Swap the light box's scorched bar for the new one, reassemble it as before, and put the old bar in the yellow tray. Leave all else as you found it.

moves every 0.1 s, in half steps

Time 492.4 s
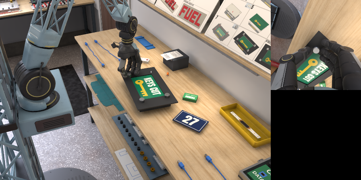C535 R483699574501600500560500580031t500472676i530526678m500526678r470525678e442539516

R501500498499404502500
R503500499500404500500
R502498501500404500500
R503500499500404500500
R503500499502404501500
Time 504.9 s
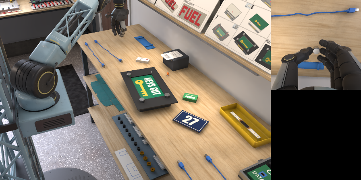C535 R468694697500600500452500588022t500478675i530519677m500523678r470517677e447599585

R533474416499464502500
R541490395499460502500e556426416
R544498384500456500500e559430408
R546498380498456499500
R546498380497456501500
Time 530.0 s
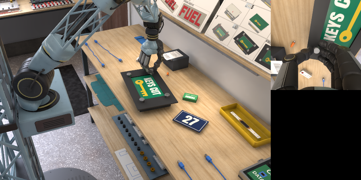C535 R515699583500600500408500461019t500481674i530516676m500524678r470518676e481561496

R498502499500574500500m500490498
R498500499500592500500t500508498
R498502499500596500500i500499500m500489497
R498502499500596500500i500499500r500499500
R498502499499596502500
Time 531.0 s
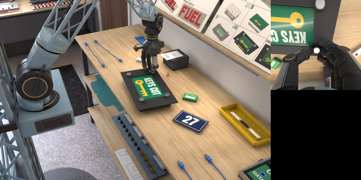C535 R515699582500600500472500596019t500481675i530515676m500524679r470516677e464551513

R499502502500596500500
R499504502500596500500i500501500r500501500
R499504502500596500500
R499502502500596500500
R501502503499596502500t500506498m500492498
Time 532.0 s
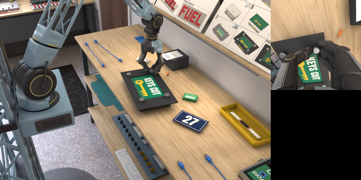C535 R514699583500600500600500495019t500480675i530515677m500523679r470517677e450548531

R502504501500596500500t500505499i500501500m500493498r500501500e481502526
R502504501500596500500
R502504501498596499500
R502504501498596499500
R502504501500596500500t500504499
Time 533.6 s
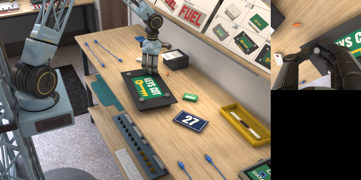C535 R515699584500600500472500404020t500481676i530516677m500524679r470518677e436552549

R500504500500478500500i500502500m500501500r500502500
R500504500500464500500t500498500i500503500r500503500
R498502499500438500500t500498500m500501500
R498502499498414499500t500496500i500504500m500503500r500504500
R498500499500404500500t500492500i500506501m500504500r500505501
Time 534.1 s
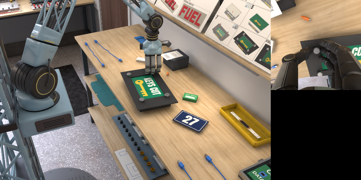C535 R515699584500600500519500402025t500478676i530519677m500526679r470521677e440550545

R498500499500402500500t500492500i500506501m500503500
R498498499500404500500t500495500m500500499r500503501
R498498499500404500500i500503500m500498499r500502500
R498500499500404500500m500497499
R499500497502404501500t500501500i500501500m500498500r500501500
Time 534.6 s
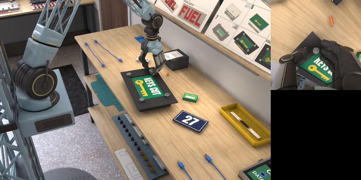C535 R514699583500600499590499455033t500471676i530525678m500527678r470525678e446549536

R499500497502404501500
R499500497500404500500
R498500499500404500500
R500500500500404500500
R502500496500404500500
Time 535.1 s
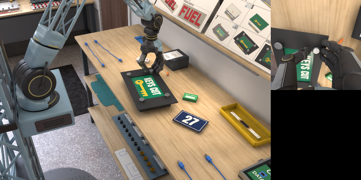C535 R514699583500600500593500536031t500472676i530526678m500526678r470526678e453549527

R501500498500404500500
R501498498502406501500
R501498498500406500500
R501500498500404500500
R500500500500404500500
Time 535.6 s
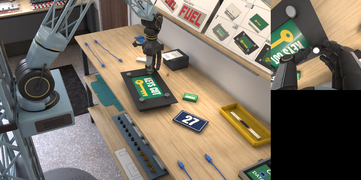C535 R514699583500600500520500598031t500472676i530526678m500526678r470526678e460550519

R503500499500404500500e534512461
R503500499500404500500
R503500499500404500500
R501500498500404500500
R501500498500404500500
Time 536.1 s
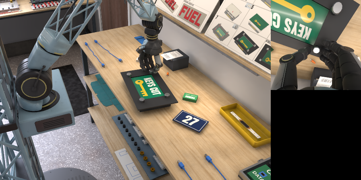C535 R515699583500600500442500581031t500472676i530526678m500526678r470526678e469553509

R502500501500406500500
R501500503500406500500
R500500500500404500500
R502500501500404500500t500504500i500497500m500496500r500497500
R500500500500404500500t500505500i500496500m500495500r500495500
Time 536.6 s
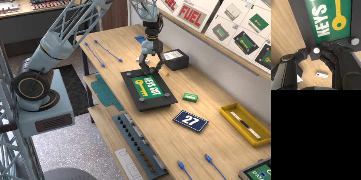C535 R515699583500600500400500494030t500473676i530525678m500526678r470525678e477558500

R499500502500416500500t500505500i500496500m500495500
R500500500500452500500t500505500i500496500m500500499r500495500
Rt500501500i500501500m500499499r500501500
Rt500503499i500499500m500497499r500499500
Rt500507497i500498499m500494499r500498499
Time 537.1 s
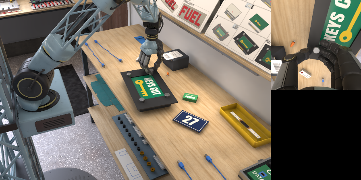C535 R515699583500600500410500456023t500478676i530522678m500524678r470521678e481561496

R501500498500514500500t500511495i500495498m500492498r500495498
R501500498500548500500t500509496m500492498
R500500500500580500500t500508497i500496499m500490498r500496499
R498502499500594500500
R498502499500596500500t500506498m500490497
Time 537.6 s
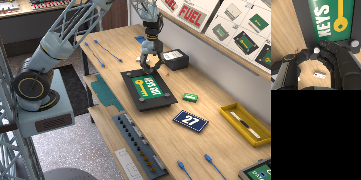C535 R515699583500600500400500506018t500482674i530517676m500523678r470516676e476557501

R498500499500596500500t500507498i500499500m500489497r500499500
R498502499500596500500i500499500r500499500
R500502500500596500500
R500502500500596500500
R499502502500596500500i500499500r500499500
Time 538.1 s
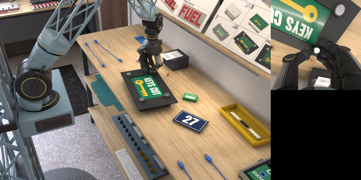C535 R515699582500600500444500583018t500482674i530515676m500523678r470514676e467552510

R499502502500596500500t500506498
R499502502500596500500t500505499i500501500m500490497r500501500
R499502502500596500500t500501500i500503501m500493498r500503501
R499502502500596500500t500500501r500504501
R499502502500596500500
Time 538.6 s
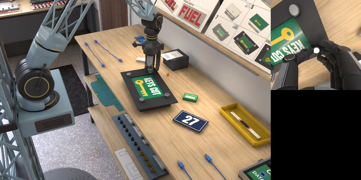C535 R514699583500600500532500595019t500481675i530517677m500522678r470516677e459549519

R499504502500594500500
R499504502500594500500t500502499m500495498
R499504502500596500500
R500504500500596500500
R501504503500596500500m500495499
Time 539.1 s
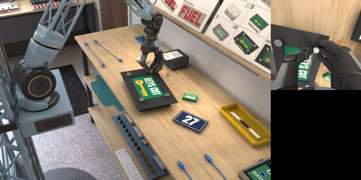C535 R514699583500600500594500534019t500480675i530518677m500522678r470518677e452548528

R501504503499596502500
R499504502499596502500e483502527
R500504500500594500500
R500504500498594499500
R501504503498596499500
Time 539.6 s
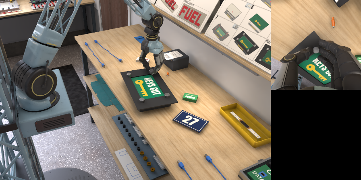C535 R514699583500600500584500446019t500480675i530518677m500522678r470518677e446549536

R501504503500596500500
R500504500500596500500
R500504500499596502500
R500504500499596502500
R500504500500594500500t500502500
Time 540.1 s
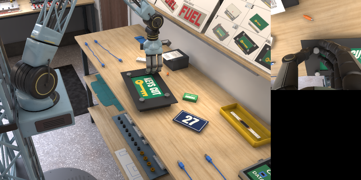C535 R515699583500600500509500400019t500480675i530518677m500522678r470518677e440550545

R497504501498580499500
R497504501497544501500m500494498
hold
hold
hold
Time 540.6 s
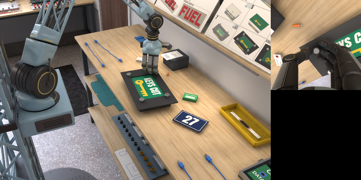C535 R515699583500600500471500404019t500480675i530518677m500522678r470518677e436552549

R496504503500494500500t500501500m500496499
R496504503500488500500t500501500m500499500
R497504501500478500500t500499500m500501500
R497504501500464500500i500501500r500501500
R497504501500438500500t500498500i500502500r500502500
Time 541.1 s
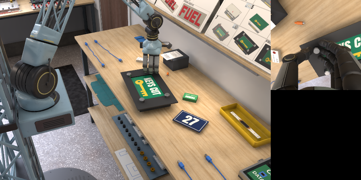C535 R515699583501600500487500401021t500480675i530518677m500524678r470518677e437551548

R497502501500414500500t500498500i500503500m500501500r500503500
R498502499500404500500t500495500i500505500m500503500r500505500
R498500499502402501500t500492500i500505501m500504500r500505501
R498498499502402501500t500494500i500505501r500505501
R498498499500404500500m500500499
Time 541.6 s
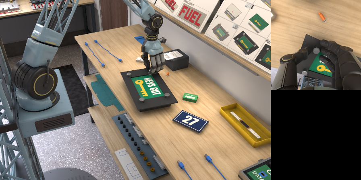C535 R514699584500600500568500426032t500473675i530523677m500528679r470524678e444549539

R498500499500404500500m500498499
R498500499500404500500
R500500496500404500500i500501500m500499500r500501500
R499500497500404500500
R501500498500404500500
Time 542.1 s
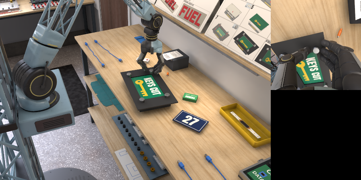C535 R514699583500600500600500509032t500472675i530525678m500527678r470526678e450549530

R501500498500404500500
R499500497500406500500
R499500497500406500500
R501498498499404502500
R503498499499404502500
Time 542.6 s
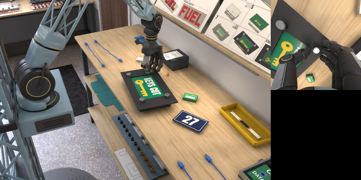C535 R514699583500600499554500584032t500472675i530526678m500527678r470526678e457549522

R503500499502404501500
R501500498502404501500
R501500498500404500500
R502500501500404500500
R502500501500404500500e534514461
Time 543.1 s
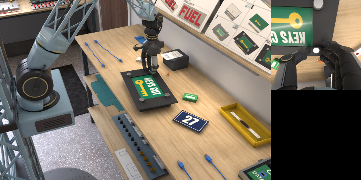C535 R515699583500600500466500594032t500472675i530526678m500526678r470526678e465552513

R501500498500404500500
R501500498500406500500
R502500501500406500500
R502500501500404500500
R500500500502404501500
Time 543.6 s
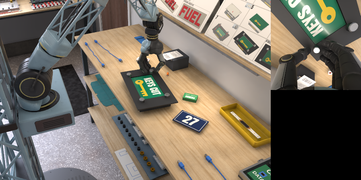C535 R515699583500600499405500530032t500472675i530526678m500526678r470526678e474556504

R500500500502404501500t500503500i500497500m500497500r500497500
R500500500500404500500t500504500i500496500m500496500r500495500
R501500503500416500500i500496500m500496500
R501500503500454500500t500504500i500496500m500496500r500495500
R500500500500486500500t500504500i500496500m500501500
